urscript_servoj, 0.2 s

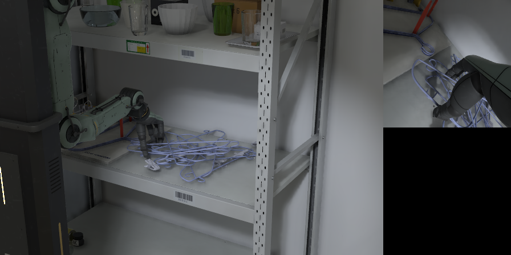R joints 6 -6 104 2 -59 -15, 547 -37 50, 4 -14 -99, 99 10 2, 90, tips 20 4 149, 30 114 153, 8 113 150, -13 50 68. Torso joints 712. Base. Camera -1274 -1101 901, 84 41 -35, 44 -90 -1
servoj([0.1122, -0.0995, 1.8065, 0.0295, -1.0248, -0.2673])
rq_move(56)
set_thumb([0.020, 0.004, 0.149])
set_index([0.030, 0.114, 0.153])
set_middle([0.008, 0.113, 0.150])
set_ring([-0.013, 0.050, 0.068])
set_torso([0.712])
set_base([0.000, 0.000, 0.0000])

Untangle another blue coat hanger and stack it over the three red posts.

servoj([0.1060, -0.1230, 1.8334, 0.0302, -1.0148, -0.2481])
rq_move(89)
set_thumb([0.019, 0.025, 0.148])
set_index([0.030, 0.109, 0.154])
set_middle([0.008, 0.097, 0.149])
set_ring([-0.013, 0.052, 0.068])
set_base([0.000, 0.000, 0.0001])
